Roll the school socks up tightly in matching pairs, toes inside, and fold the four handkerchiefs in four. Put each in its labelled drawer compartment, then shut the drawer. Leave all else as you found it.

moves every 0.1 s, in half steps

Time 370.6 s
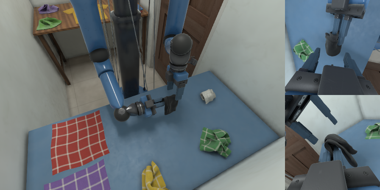C553 R535640348594499533531534411010e448610396 L540629349505598478468522592069e545610431

hold
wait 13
L501506498
L501514496502498501500
L501522496504498500500
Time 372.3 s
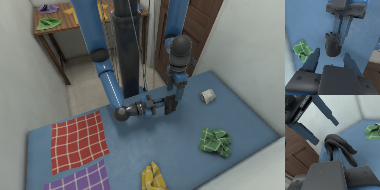C553 R535640348594499533531534411010e448610396 L540630349505598479468522592069e545610431

R500502500497502501500 L502528494506500500500
L502534494506500500500
L502538494504498500497
L501538496
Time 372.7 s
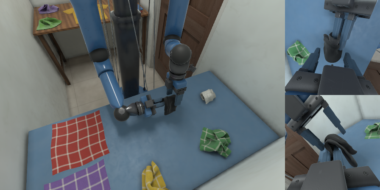C553 R535641348595500532530534411010e448610397 L541638347506598484467517593069e545610431

R500498500498500499500 L503534497500500500477
R500498500493500497500 L502520501
R500500500487500495500 L498506506498500499481
R499500502481500493500 L498500506
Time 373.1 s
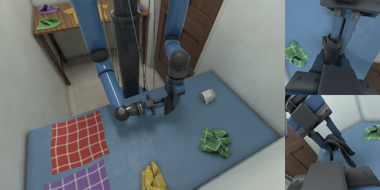C553 R536641348595500532531529410010e448610396 L541643348506598483467518593040e545610433

R499498502477500493500 L499500504500500500497
R500498500475500493500
R500500500476500491500
R500500500476500491500 L499500502
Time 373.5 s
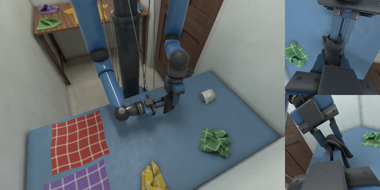C553 R535640349595500533532511406010e448610396 L541643348506598483467518593037e545610433

R500500500474500490500 L499500502500500500497
R500500500474500490500
R500498500476500491500 L499500502500500500490
R500498500477500493500 L499500502500500500490
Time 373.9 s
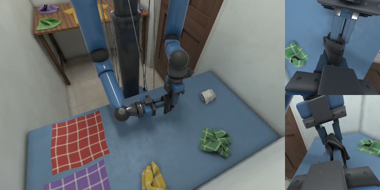C553 R535640348594500533533491406010e448610396 L541643348506598484467517593025e545610433

R502500501481500495500 L499500502500500500490
R501500503487500495500 L499500502500500500490
R500498504491500496500 L497500501500500500491
L497500501500502500491
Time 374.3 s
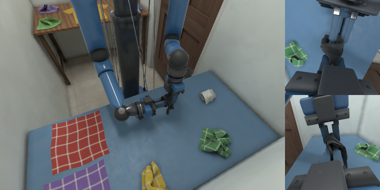C553 R536640348595501532531480407010e448610397 L540643349506598484467517593017e545610434

R501500503496498499500 L498500499500502500492
R501500503 L498502499500500500492
L498500499499500502492
L498500499
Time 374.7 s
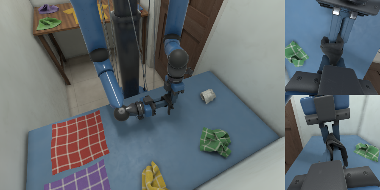C553 R535640348595501532532479407010e448610397 L540643349506598483467518593017e545610434

hold
hold
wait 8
R501500503501498498510
R501500503501498498506
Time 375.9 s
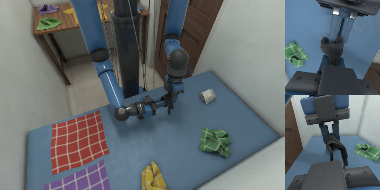C553 R535641348595500533532480407012e448610396 L540643349506598483467518593016e545610434

hold
R502498501
hold
hold
R502500501500500500500
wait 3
R501498503
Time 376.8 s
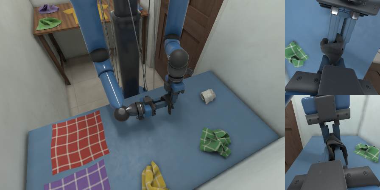C553 R535641348595500533532479408016e448610396 L540643349505598483467518593016e545610434

hold
hold
hold
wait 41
R494500498
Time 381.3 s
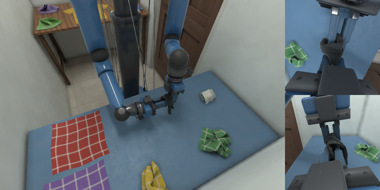C553 R535640348595500533532479408016e448610396 L540643349505598483467518593016e545610434

R487500495
R475498493
R466498489
R460500487
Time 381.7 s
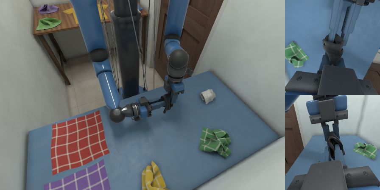C553 R529640346594500533532479408016e448610397 L540643349505598483467518593016e545610434

R460500487502500501503
R468500490509500504500
R478500491517500506504
R481500493524500509500
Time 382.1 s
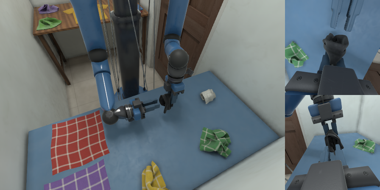C553 R522640344595500532532489406020e447610397 L540643349505598483467517593016e545610434

R483500494528500511503
R485500494529500509500
R485498494529500509500
R484498496528498511500
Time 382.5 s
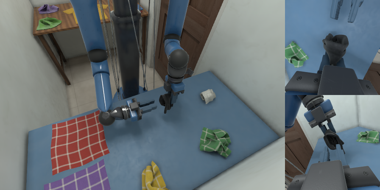C553 R519640343595500533532513406022e447610396 L540643349505598483467517593016e545610434

R486500497528498511503
R491500496529500509500
R491498496529500509500
R493498497528500511500
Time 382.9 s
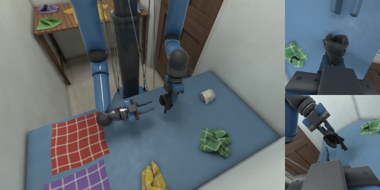C553 R517640342594500533531533411025e447610395 L540643349505598483467517593016e545610434

R494500498528500511503
R496500499526500510500
R496500499522500509500
R498500499519500507500
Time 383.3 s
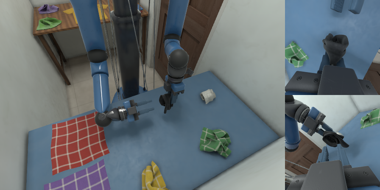C553 R515640342594500533528554420028e447610395 L540643349505598483467517593016e545610434

R500500500513500505500
hold
hold
L508500507
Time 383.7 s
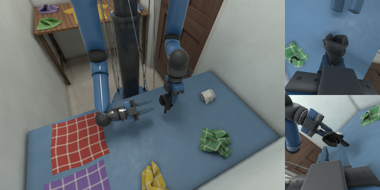C553 R516640342594500533527557423028e447610395 L540643349505598483467518593016e545610434

L514500518503500499500
L523500528504500500500
L529500535504500501500
L534502541506500502500
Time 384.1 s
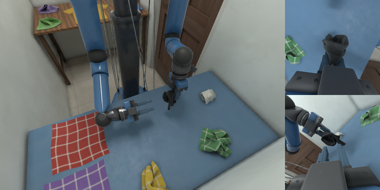C553 R516640342594500533527557422028e447610395 L546643356505599486467515593016e546611439

L535504543506500502500
L535506543506500500500
L535506543506502500500
L532508545507502503500
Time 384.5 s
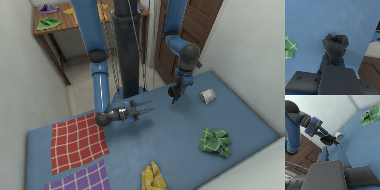C553 R516640342594500533527557422028e447610395 L554645365503600491467510594016e546611446

L530510544507500503500
L531510542506500500500
L529510541506500500500
L529512541506500500500
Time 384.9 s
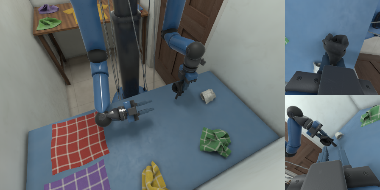C553 R516640342594500533527557422028e447610395 L561647375502600496467505594016e544610452

L529516541
L528522543
L530530546
L525536540
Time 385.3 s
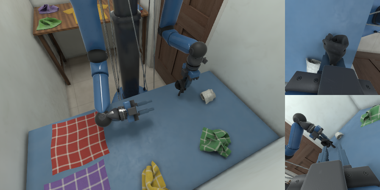C553 R516640342594500533527557422028e447610395 L567652383501600496467504594016e540609459

L520540531
L514542514
L511542494
L512536475
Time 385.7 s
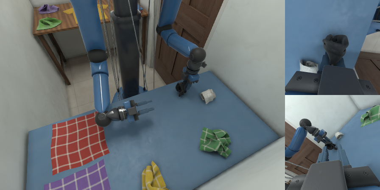C553 R515640342594500533527557422028e447610395 L571662386502600497467504594016e537608461

L514530463
L514524458
L513518462
L511514472
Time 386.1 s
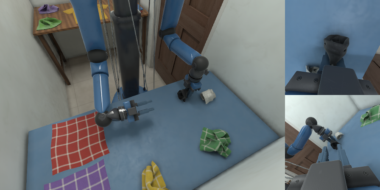C553 R516640341594500533527557422028e447610395 L574668377502600497467504594016e541610453

L507508481
L504504491
hold
hold
hold
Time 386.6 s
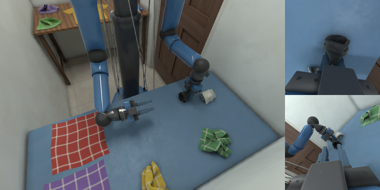C553 R516640342594500533527557422028e447610395 L574669375502600496467504594016e542610451

hold
L498500499502500501504
hold
L497500501501502503510
L497500501499502502507
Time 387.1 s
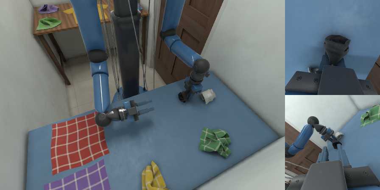C553 R516640342594500533527557422028e447610395 L574669375501600497467503595026e542610450

L500502500500500500507
hold
hold
hold
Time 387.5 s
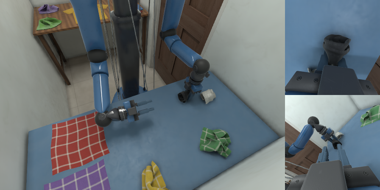C553 R516640342594500533527557422028e447610395 L574669375501600497467503595027e542610450

hold
hold
L500500500500500500508
hold
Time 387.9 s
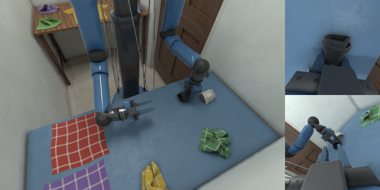C553 R516640342594500533527557422028e447610395 L574669375501600497467503595041e542610450

L500500500500500500505
hold
hold
hold
R498498499506500502500
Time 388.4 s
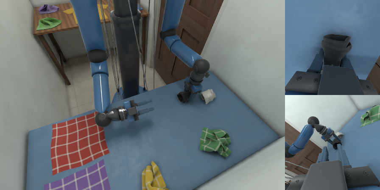C553 R516640342594500533527557422028e447610395 L574669375501600497467503595046e542610450

R498498499511500504500
R500500500517500506500
R500500500520502510500 L500500500500500500503
R498498499524502511500
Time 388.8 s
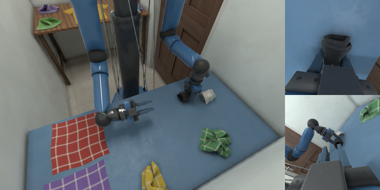C553 R515640341595501532523567430028e446610396 L574669375501600497467503595046e542610450

R497498501525502512500 L500498500500500500505
R500500500527502513500
R500500500527502513500 L500500500500500500506
R498498499525500512500 L500500500
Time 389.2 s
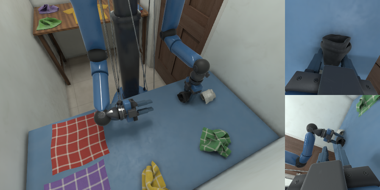C553 R515640341595503532516581443028e446610397 L574669375501600497467503595052e542610450

R498498499527500513500
R498500499527502513500
R498500499527502513500 L500498500500500500504
R500498500527502513500
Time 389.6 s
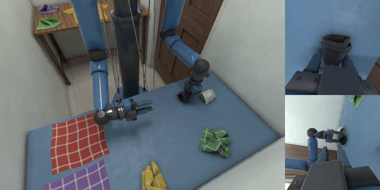C553 R515640341595506532506593464028e446610397 L574669375501600497467503595056e542610450

R500498500525502512500
R497500501525502512500
R497500501527502513500 L500500500500500500503
R500500500527500513500
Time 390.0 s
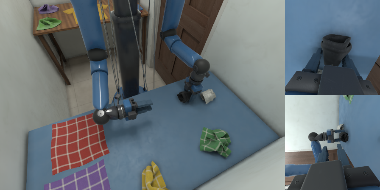C553 R514640341594508532497599484028e446611398 L574669375501600498467503595059e542610450

R500498500527500513500
R498498499527502513500
R498498499525504512500 L499498502500500500505
R498498499525504512500
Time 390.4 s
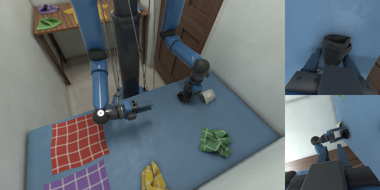C553 R514640341594510533488599503028e446611397 L574669375501600498467503595064e542610450

R497500501527504513500
R500500500527504513500
R500500500525504512500 L500500500500500500505
R498498499525504512500
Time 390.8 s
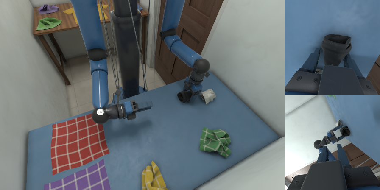C553 R514640341594513532478594526028e446611398 L574669375501600497467503595069e542610450

R498498499527504513500 L500498500
R500498500527504513500
R500500500525506512500 L500498500500500500505
R498500499525506512500
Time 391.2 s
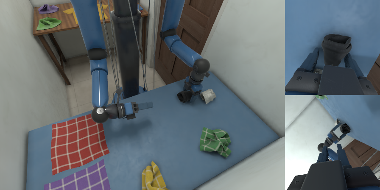C553 R514640341594515531471584546028e446611399 L574669375501600498467503595074e542610450

R498498499527504513500
R498498499527504513500
R498500499525504512500 L500498500500500500505
R498500499525504512500
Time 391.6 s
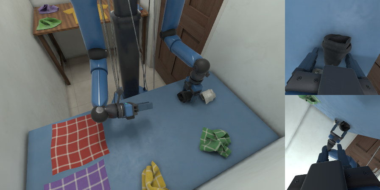C553 R513640341593517532466570563028e446611399 L574668375501600498467503595079e542610450

R498498499525504514500
R500498500523504513500
R499500502522504510500 L500498500500500500503
R499500502519504507500
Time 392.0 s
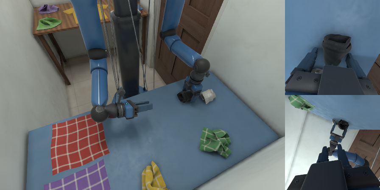C553 R513639341593520532462554575028e446611399 L574668375501600498467503595082e542610450

R498498499513502505500
hold
R500500500
hold
hold
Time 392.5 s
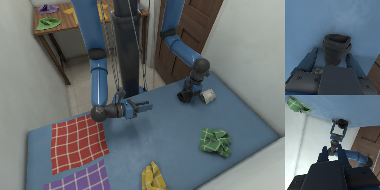C553 R513639341592520532462548579028e446611399 L574668375501600498467503595082e542610450

R496500499500502504500 L500496500
R491502496498504510500 L500490500
R485504494498504516500 L500484500
R481504493496504522500 L499480502500500500497
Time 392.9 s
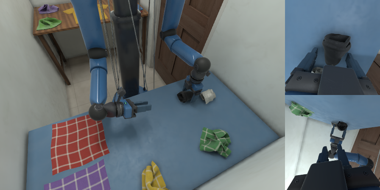C553 R511640340591527530460546579028e446611400 L574666375501600498467503595082e542610450

R478504490497506525500 L500478500
R475506488496508526500 L500478500
R475506488496508528500 L500476500
R474504490496508528500 L500476500
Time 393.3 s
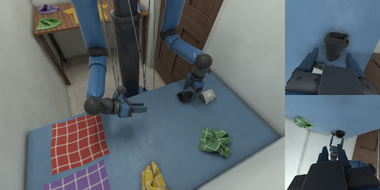C553 R506641337585546524455539580028e445611402 L574661375501600497467503595079e542610450

R474504490497508529500 L500478500
R475506488497508529500 L500478500
R475506488496506528500 L500478500500500500497
R472506489496506528500 L500480500
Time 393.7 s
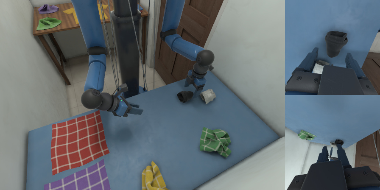C553 R500642335574565518452531582028e445611403 L574656375501600497467503595079e542610449

R472504489496508528500 L500480500
R474504490496508528500 L500480500500502500490
R475504488497508529500 L499482502500506500500
R473504487497508529500 L499482504500512500492
